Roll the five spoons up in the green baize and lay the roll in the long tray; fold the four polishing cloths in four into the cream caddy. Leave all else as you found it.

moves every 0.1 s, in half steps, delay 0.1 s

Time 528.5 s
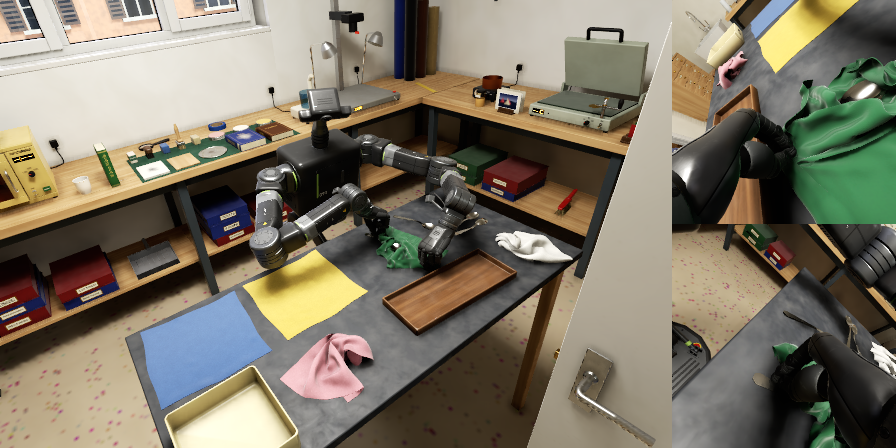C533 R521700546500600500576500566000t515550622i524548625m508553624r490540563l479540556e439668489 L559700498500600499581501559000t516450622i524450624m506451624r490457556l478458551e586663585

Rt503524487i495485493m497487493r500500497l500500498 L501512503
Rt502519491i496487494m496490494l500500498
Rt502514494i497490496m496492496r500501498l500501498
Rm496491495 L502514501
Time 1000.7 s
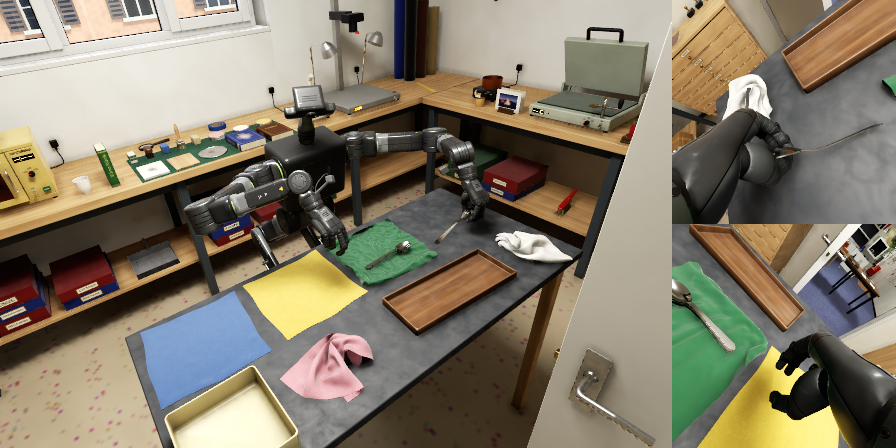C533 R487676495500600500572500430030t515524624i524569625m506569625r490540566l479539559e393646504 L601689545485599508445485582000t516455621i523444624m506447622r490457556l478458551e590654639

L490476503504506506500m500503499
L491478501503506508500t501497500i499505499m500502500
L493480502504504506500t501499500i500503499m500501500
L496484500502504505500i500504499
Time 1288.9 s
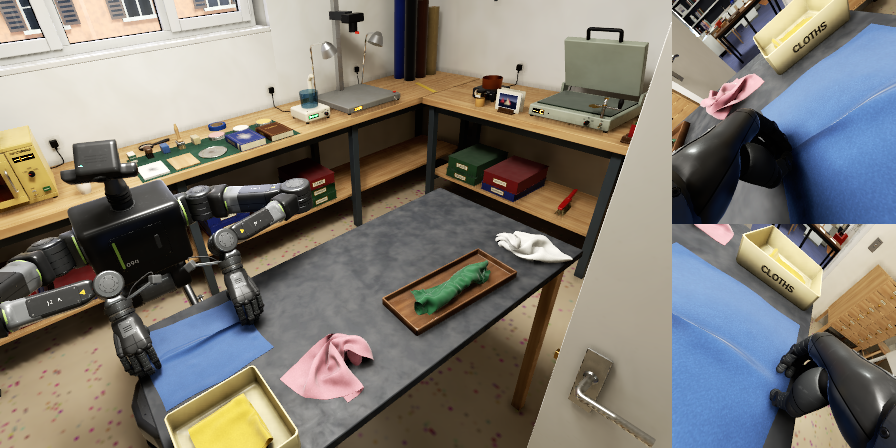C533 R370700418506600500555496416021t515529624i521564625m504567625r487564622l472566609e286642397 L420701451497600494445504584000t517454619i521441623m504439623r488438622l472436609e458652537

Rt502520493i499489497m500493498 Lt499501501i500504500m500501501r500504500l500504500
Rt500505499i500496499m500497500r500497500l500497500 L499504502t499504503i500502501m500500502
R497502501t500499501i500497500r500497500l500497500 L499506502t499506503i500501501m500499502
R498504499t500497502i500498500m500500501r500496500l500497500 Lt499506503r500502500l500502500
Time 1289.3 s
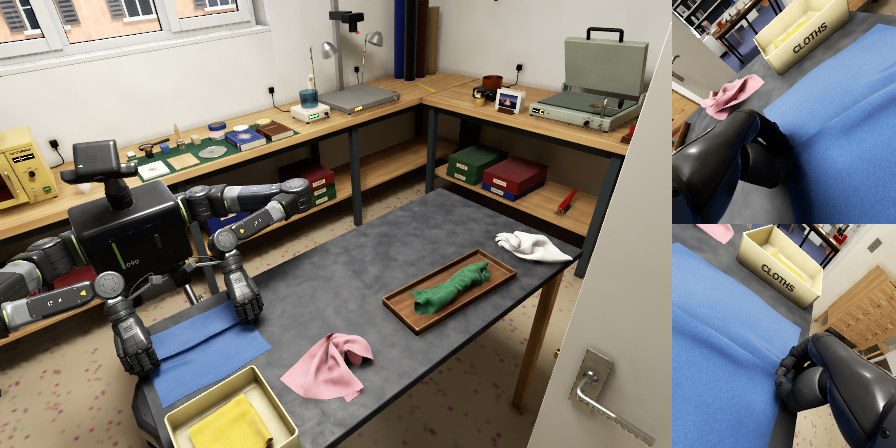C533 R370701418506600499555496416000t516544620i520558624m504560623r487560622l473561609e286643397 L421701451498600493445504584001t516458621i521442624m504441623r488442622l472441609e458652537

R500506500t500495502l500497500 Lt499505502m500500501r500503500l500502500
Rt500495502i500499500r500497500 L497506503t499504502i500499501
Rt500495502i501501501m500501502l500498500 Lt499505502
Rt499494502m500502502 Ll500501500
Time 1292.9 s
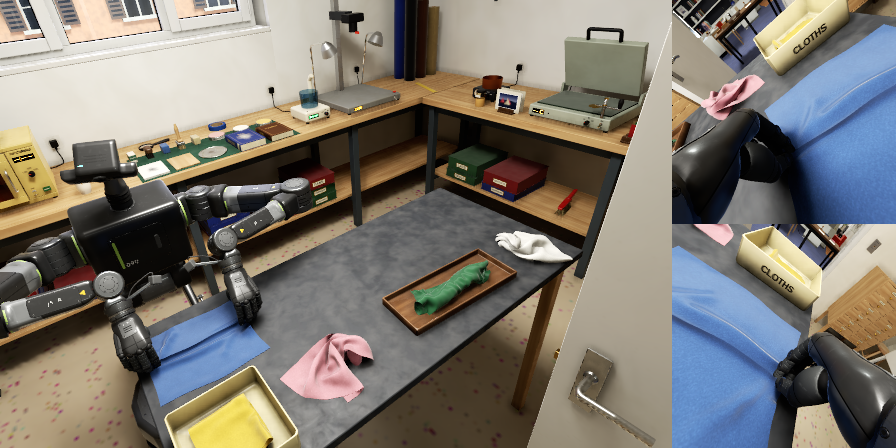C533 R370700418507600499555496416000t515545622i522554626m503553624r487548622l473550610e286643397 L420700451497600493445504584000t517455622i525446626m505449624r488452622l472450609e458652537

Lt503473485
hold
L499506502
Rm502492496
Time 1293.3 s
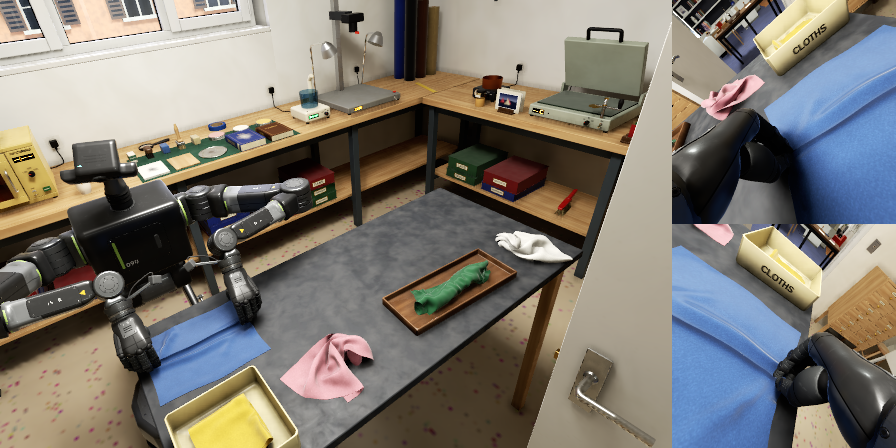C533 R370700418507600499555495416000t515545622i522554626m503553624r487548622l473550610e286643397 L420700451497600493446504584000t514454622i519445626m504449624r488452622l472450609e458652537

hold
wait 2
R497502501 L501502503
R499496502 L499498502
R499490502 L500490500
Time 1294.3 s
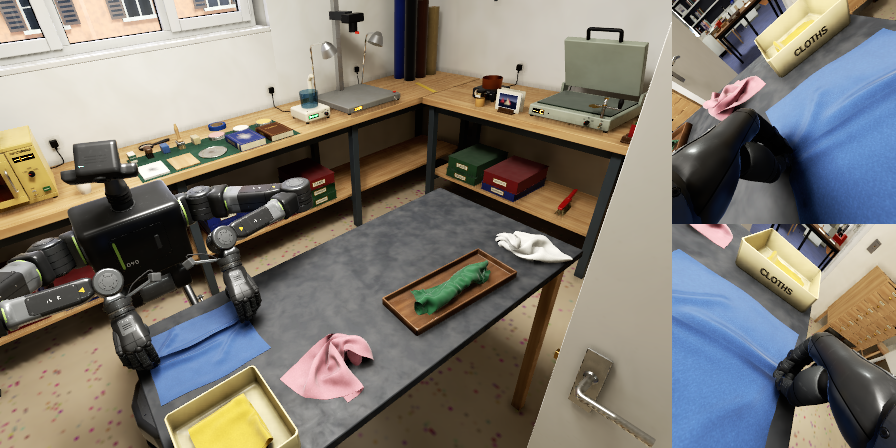C533 R370697418506600500555496416000t515545622i522554626m504553625r487548622l473550610e286641397 L420697451497600494445504584000t514454622i518445626m504449624r488452622l472450609e458650537

R499478502 L496478499
R500482500 L498482499
R499486502 L497486501502500501500
hold
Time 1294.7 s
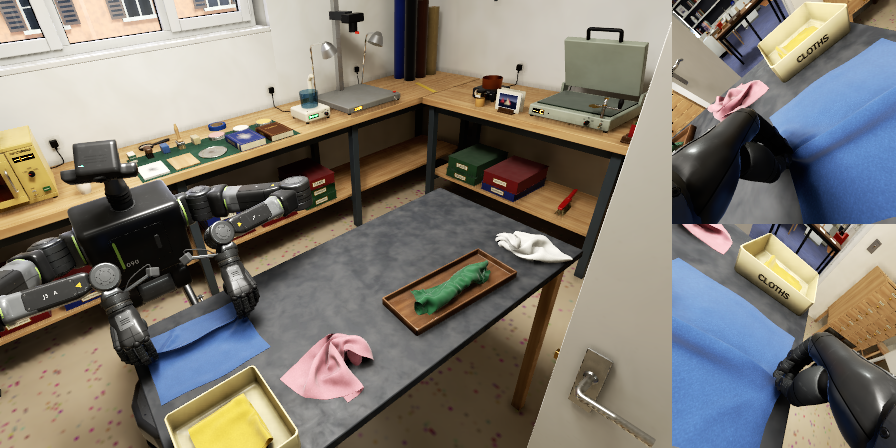C533 R370693418506600500555497416000t515545622i522554626m504553625r487548622l473550610e286639397 L420693451497600494445503584000t514454622i518445626m504449624r488452622l472450609e458649536

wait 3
R498498499
L500498500
hold
hold
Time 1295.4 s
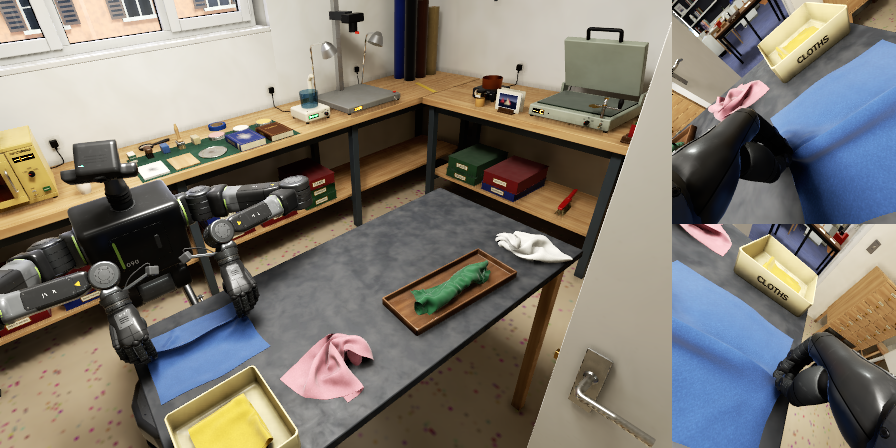C533 R370693418506600500555497416000t515545622i522554626m504553625r487548622l473550610e286639397 L420693451497600495445503584000t514454622i518445626m504449624r488452622l472450609e458649536

hold
R499494502 L497494501
R499490502 L497490501
R497480501 L497480501
R497474501 L497472501500498500500
R498464499 L497464501
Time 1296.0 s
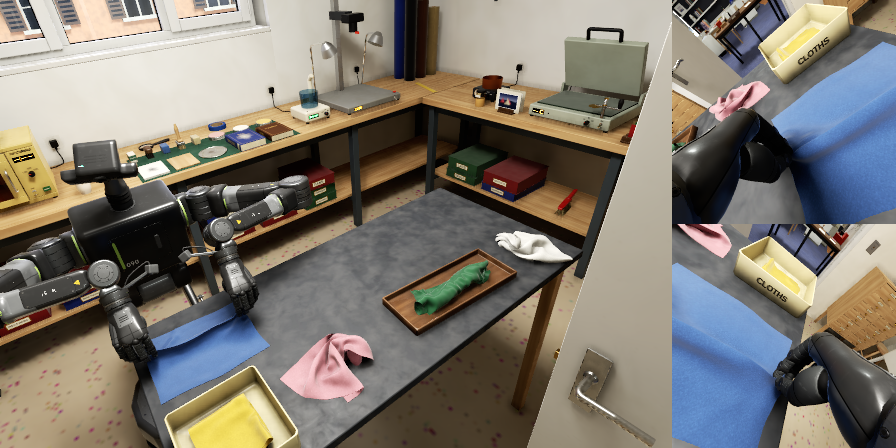C533 R370691418506600500555497416000t515545622i522554626m504553625r487548622l473550610e286638398 L420691451497600495445503584000t514454622i518445626m504449624r488452622l472450609e458648536

R500460500500498500500 L497460503
R500456500e493476506 L497458501
R500458500 L497458503501498498500
R500454500500498500500 L499454504
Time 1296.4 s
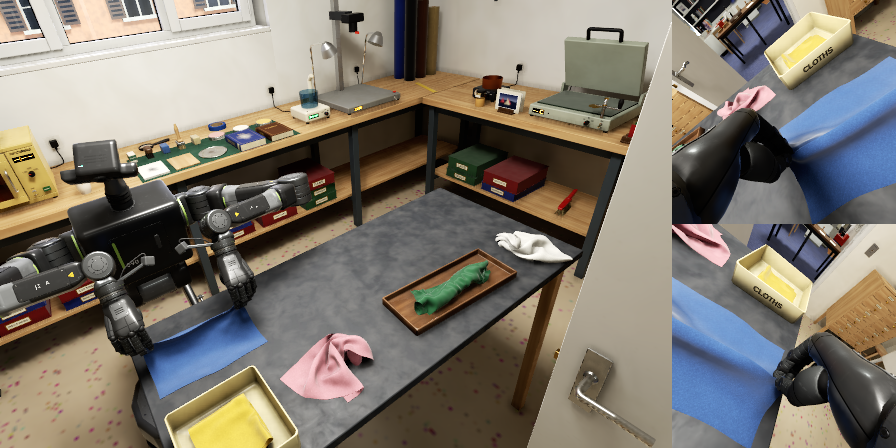C533 R370684418506600500555497417000t515545622i522554626m504553625r487548622l473550610e285635398 L419684451497600495445503583000t514454622i518445626m504449624r488452622l472450609e457645536

R500456500502498501500 L497454503500498500500l500501500
R501452498502498501500 L497452501501498503500
R501450498502498501500 L497450501
R501450498502496501500 L499448504504496501500
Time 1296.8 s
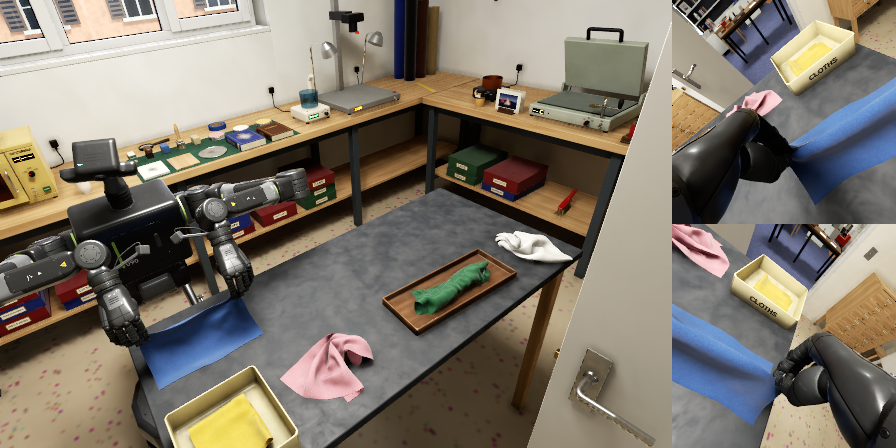C533 R371675418506600501556498417000t515545622i522554626m504553625r487548622l473550610e284631400 L419675451497600495443502582000t514454622i518445626m504449624r488452622l472451609e456640535

R501448498502496501500 L497448503
R499454497e496478509 L497454503502498501500e491472495
R498460499502498501500 L497460501502498501500
R500470500 L499470502
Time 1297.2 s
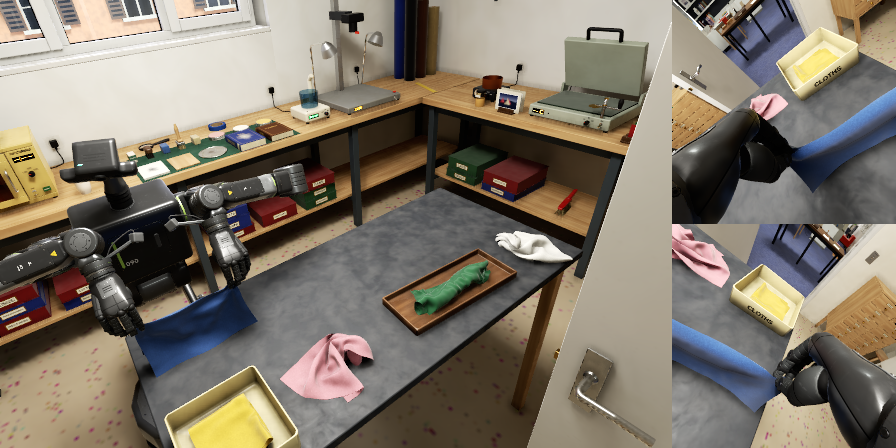C533 R371666417505600503558499419000t515545622i522554626m504553625r487548622l473550610e283627401 L419666451496600497442501581000t514454622i518445626m504449624r488452622l472451609e455636534

R500478500502498501500 L497478501
hold
R497496501
L499498502
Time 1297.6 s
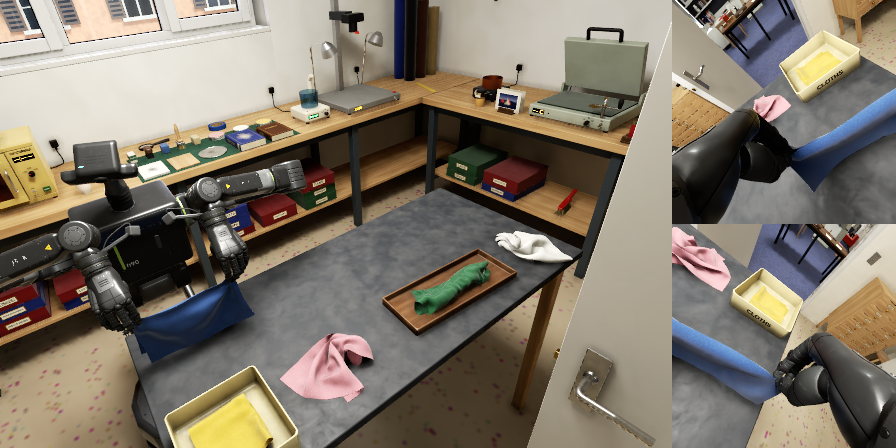C533 R371662417504600504559501419000t515545622i522554626m504554625r487548622l473550610e283625402 L419662452496600497441500581000t514454622i518445626m504449624r488452622l472451609e454633533

hold
hold
hold
hold
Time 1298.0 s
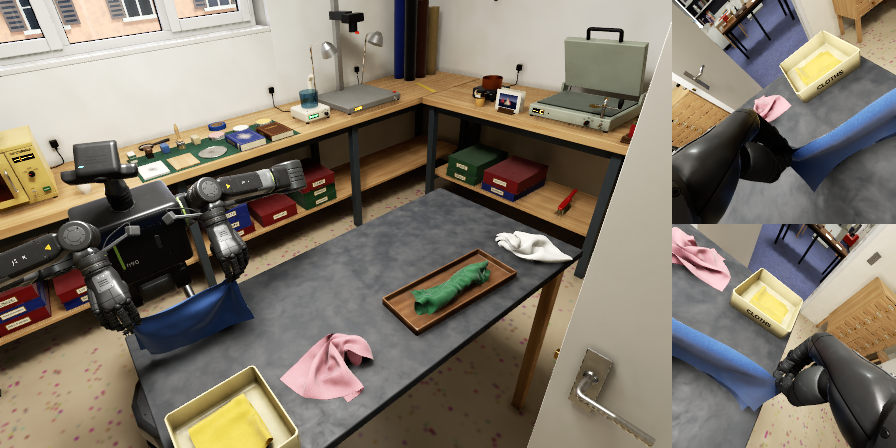C533 R371662417504600504559501419000t515545622i522554626m504554625r487548622l473550610e283625402 L419662452496600497441500581000t514454622i518445626m504449624r488452622l472451609e454633533

hold
hold
hold
hold
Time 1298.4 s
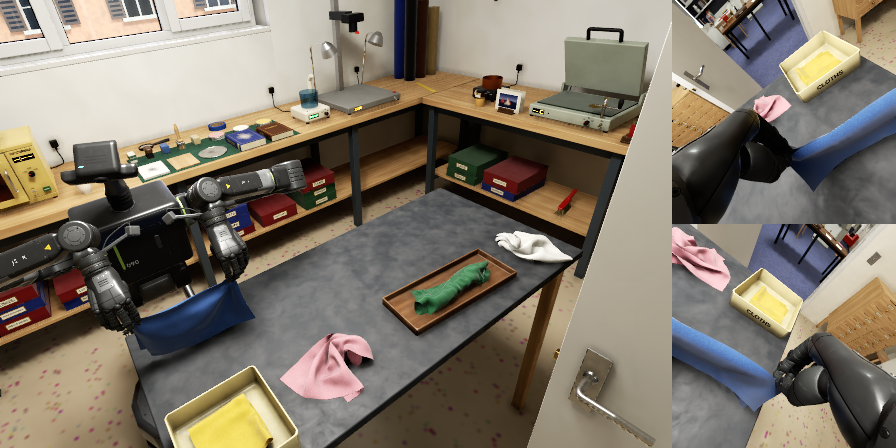C533 R371662417504600504559501419000t515545622i522554626m504554625r487548622l473550610e283625402 L419662452496600497441500581000t514454622i518445626m504449624r488452622l472451609e454633533

hold
hold
hold
hold
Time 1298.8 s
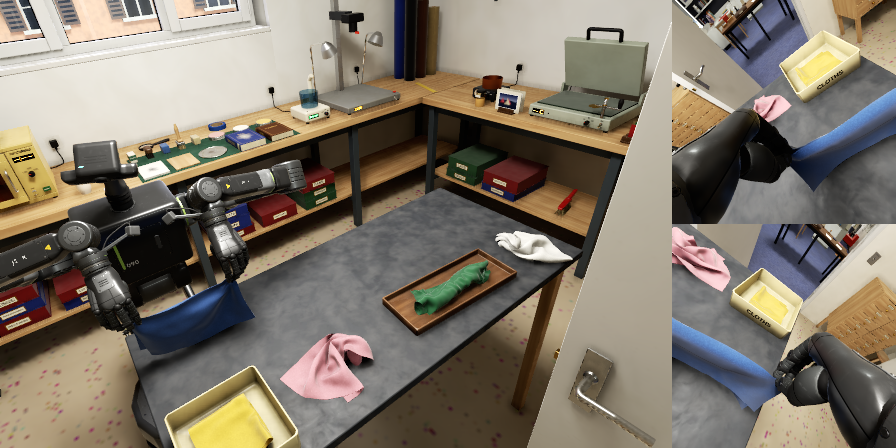C533 R371662417504600504559501419000t515545622i522554626m504554625r487548622l473550610e283625402 L419662452496600497441500581000t514454622i518445626m504449624r488452622l472451609e454633533

hold
hold
hold
hold
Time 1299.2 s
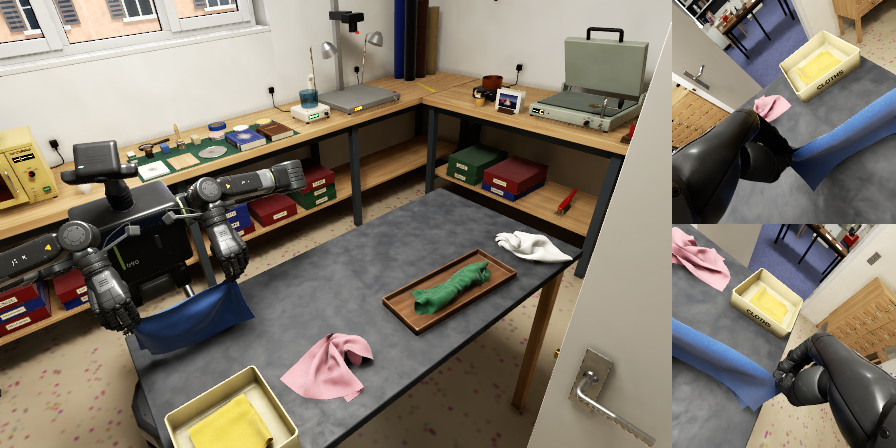C533 R371662417504600504559501419000t515545622i522554626m504554625r487548622l473550610e283625402 L419662452496600497441500581000t514454622i518445626m504449624r488452622l472451609e454633533

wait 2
R501500498 L500500500
R503502497502500501500 L501502496501500503500
R507506492503500503500 L507506492503500503500
R511510487505500504500 L511510487505500504500
R513514482505500504500 L515514482505500504500
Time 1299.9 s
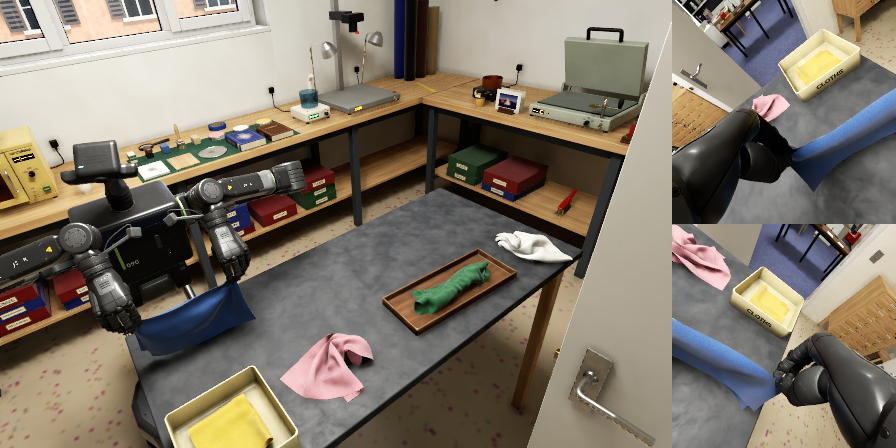C533 R372663416503600505559503419000t515545622i522554626m504554625r487548622l473550610e284626401 L420663450494600499441498581000t514454622i518445626m504449624r488452622l472451609e454634533

R514516480505500504500 L516516480505500504500
R514518480505500504500 L516516480506500502500i501521490
R516516480 L516516480506500502500
R516518480504500501500 L516518480503500503500
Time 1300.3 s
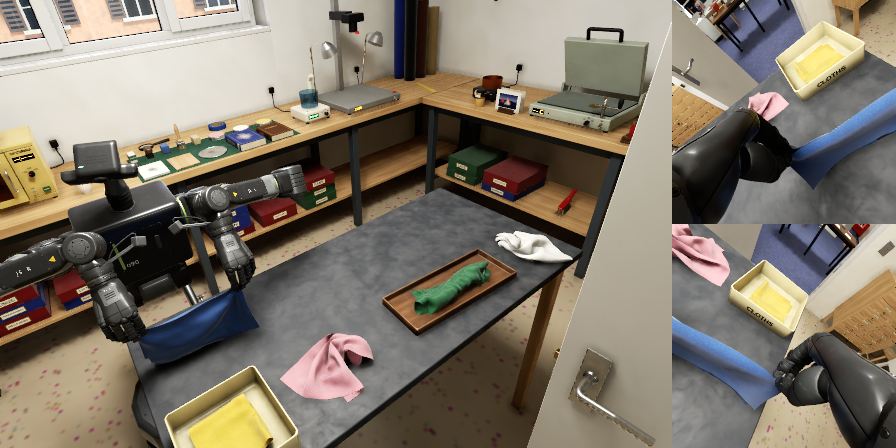C533 R375666412500600509559507419000t515545622i522554626m504554625r487548622l473550610e286628401 L423666446492600503441493581000t515454622i520445626m504449624r488452622l472451609e455636530

R514516480504500501500 L514518480503500503500
R511516481503500503500 L513516482t504473485
R511514483 L510512485502500501500
R509510488502500501500 L508508490502498501500
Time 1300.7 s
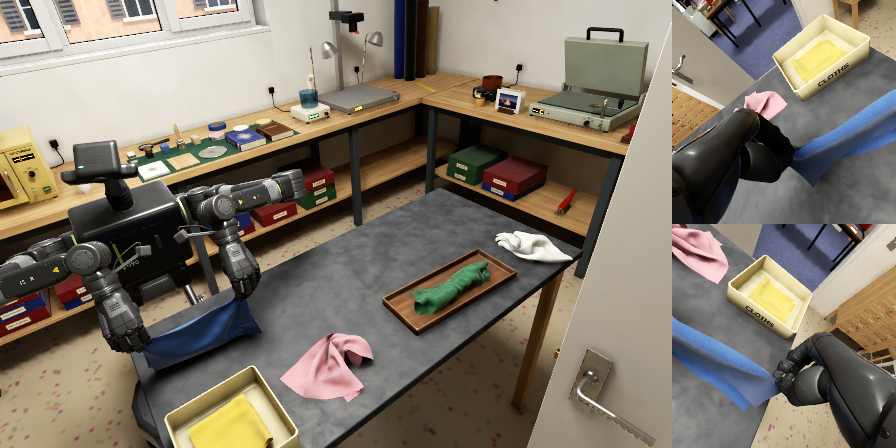C533 R378670407498599511559510420000t515546622i522554626m504554625r487548622l473550610e288631400 L426670442490599505442490581000t515454622i522445626m504448624r488452622l472451609e455638528

R505504493 L505504493
R501500498
hold
hold
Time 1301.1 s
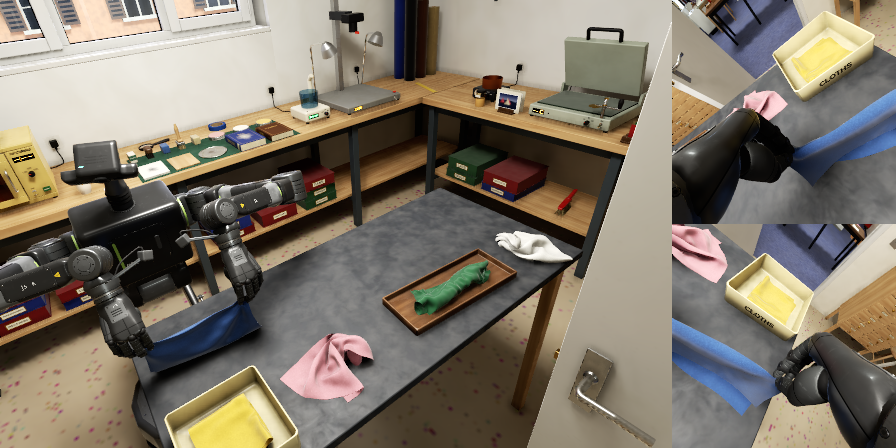C533 R379671406498599512559511420000t515546622i522554626m504554625r487548622l473550610e289632399 L427671441490599506441489580000t515454622i522445626m504448624r488452622l472451609e455638526

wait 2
R496494505 L497494503
R495488509498500499500 L495488509498500499500
R491478514497500497500e495482507 L490478515496500499500
R486470520495500496500 L486470520495500496500e499482515
R481462527493500495500 L481462527493500495500
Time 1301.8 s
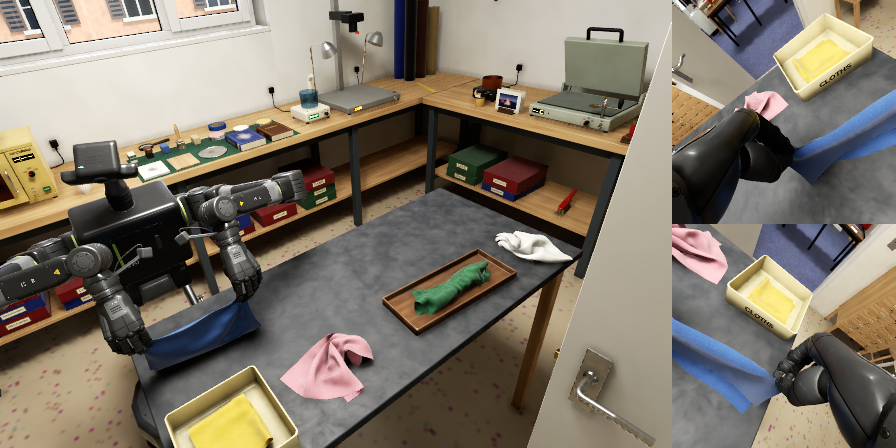C533 R379670407499599511559510420000t515546622i522554626m504554625r487548622l473550610e289630400 L427670442490599504441490580000t515454622i522445626m504448624r488452622l472451609e455638527

R477460532493500495500 L477460532493500495500
R473466539493500495500 L473466539493500495500
R467472543493500495500 L469472544494500493500
R462480550493500495500 L464480551494500493500
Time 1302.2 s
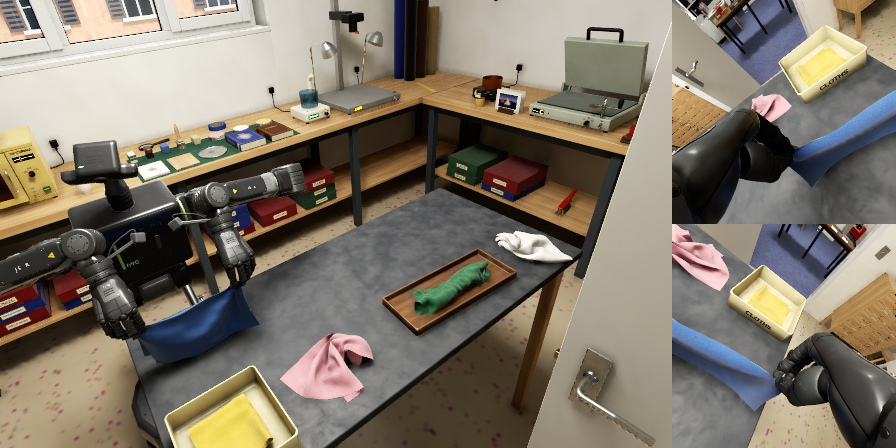C533 R375663413502600507559504419000t515546622i522554626m504554625r487548622l473550610e286626401 L423663448493600500441496580000t515454622i522445626m504449624r488452622l472451609e454634532

R461486554493500495500 L459484553495502496500
R461490554495500496500 L459490553497500497500
R462492550497500497500 L462494550497500497500
R467496543498500499500 L467496543
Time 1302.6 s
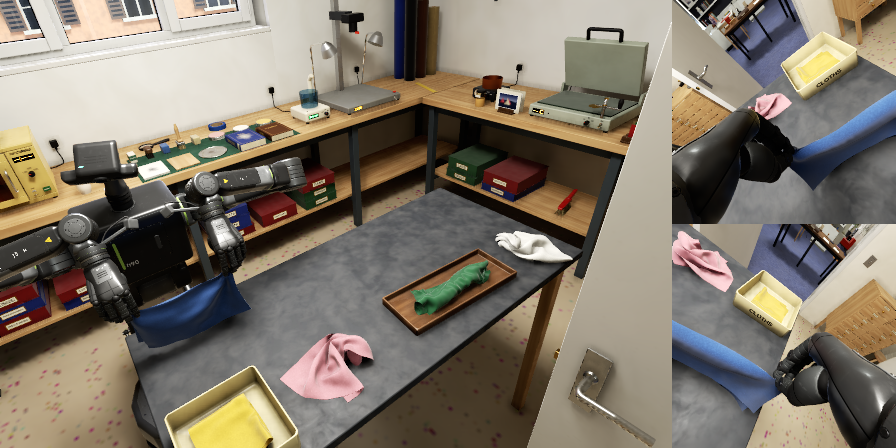C533 R368660423505600502559498419000t515545622i522554626m504554625r487548622l473550610e282623403 L416660458497600496441502581000t515454622i522445626m504449624r488452622l472451609e454632536

R473500537 L471500536e499488519
R481504529 L479504528e500494513
R486506520502500501500 L486506520e499496508
R493512508503500503500 L495510507503500503500
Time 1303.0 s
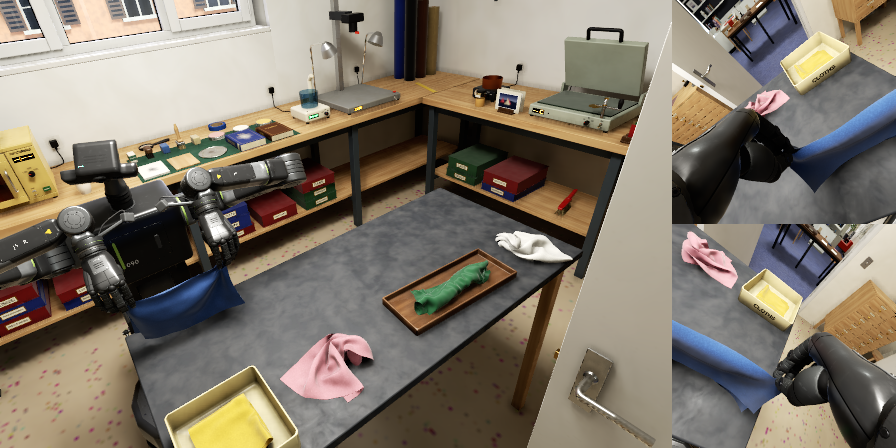C533 R362660431506600501559497419000t515546622i522554626m504554625r487548622l473550610e281621404 L410660466498600495441503581000t515454622i522445626m504449624r488452622l472451609e454631540

R501512498505500504500 L501514496505500504500
R509518488505500504500 L507520488507500505500
R513518483505500504500 L510518485505500504500
R511520481505500504500 L513518482505500504500
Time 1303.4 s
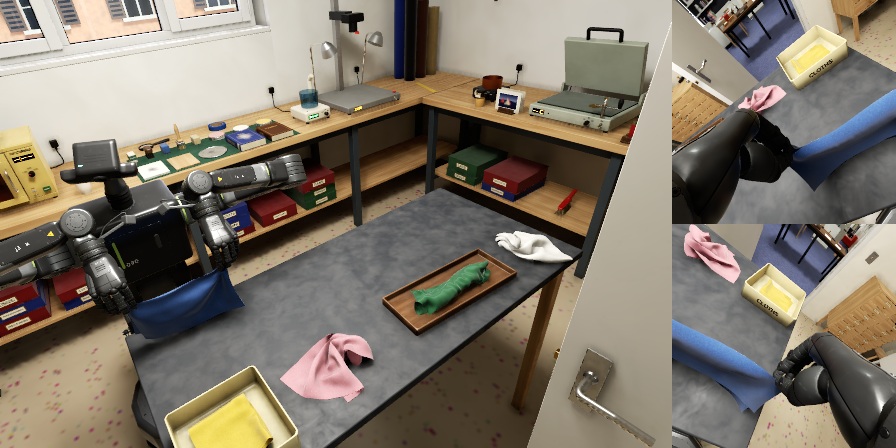C533 R363663430503600504559501419000t515546622i522554626m504554625r487548622l473550610e282623403 L411664465495600498441499581000t515454622i522445626m504449624r488452622l472451609e455633539

R513518482506500502500 L513516482505500504500
R513516482506500502500 L513516482505500504500
R514516480505500504500 L514516480503500503500
R514516480503500503500 L514518480504500501500
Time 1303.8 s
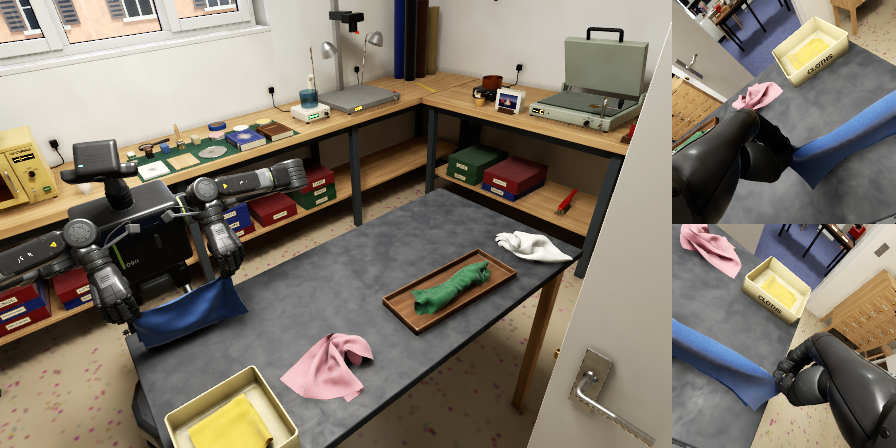C533 R365667426501600508559505419000t515546622i522554626m504554625r487548622l473550610e282626401 L413667461493600501441495580000t515454622i522445626m504449624r488452622l472451609e455634537

R514516480503500503500e505506498 L514516480506500502500
R514512480504500501500 L514512480
R515508478504500501500 L516508480503500503500
R515504478504500501500 L517504478
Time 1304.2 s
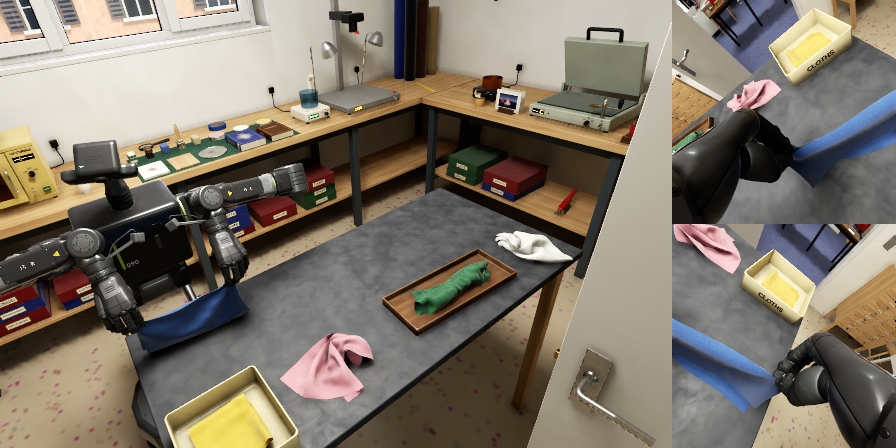C533 R368670422499599510559509419000t515546622i522554626m504554625r487548622l473550610e284628401 L416670457491599504441491580000t515454622i522445626m504448624r488452622l472451609e456637535

R515502478 L515502478503500503500m501508496
R514500480502500501500 L514500480
R513500482502500501500 L513500483502500501500
R509498488 L509498488e498498493
